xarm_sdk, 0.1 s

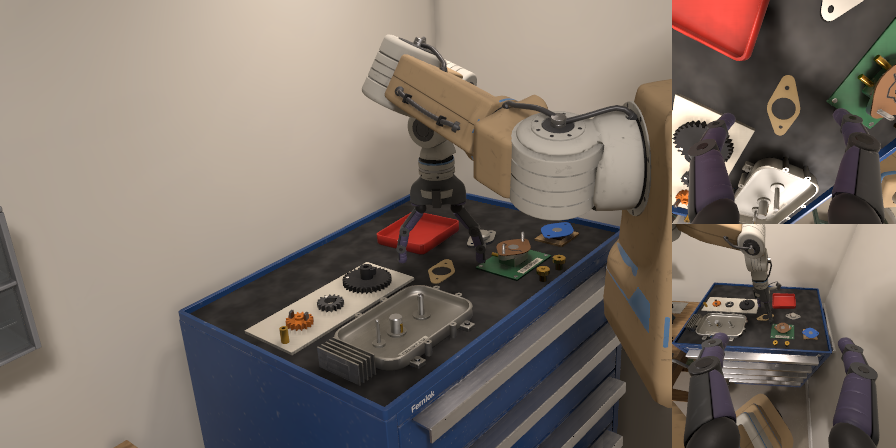R 314 57 324, 57 65 -50, 76 -66 0, 126, tips 0 -74 146, 0 74 147. L 468 375 32, 0 0 -100, -16 -99 0, 118, tips 0 67 147, 0 -67 147. Base. Camera -777 462 634, 92 6 -39, 3 -99 -10
right.set_servo_cartesian([313.7, 56.9, 324.4, -179.9, -60.0, 48.9])
right.set_gripper_position(850)
right.move_thumb(0.0, -74.4, 146.1)
right.move_index(0.0, 73.6, 146.7)
left.set_servo_cartesian([468.0, 374.7, 32.3, -180.0, 0.0, -9.1])
left.set_gripper_position(795)
left.move_thumb(0.0, 67.3, 147.3)
left.move_index(0.0, -67.3, 147.3)
base.move(0.0, 0.0, 0.0)

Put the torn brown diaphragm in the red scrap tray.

right.set_servo_cartesian([313.6, 56.9, 324.5, -179.8, -60.0, 48.9])
left.set_servo_cartesian([468.0, 374.7, 32.4, -180.0, 0.0, -9.1])
left.set_gripper_position(850)
left.move_thumb(0.0, 73.6, 146.4)
left.move_index(0.0, -73.7, 146.7)
base.move(0.0, 0.3, 0.0)
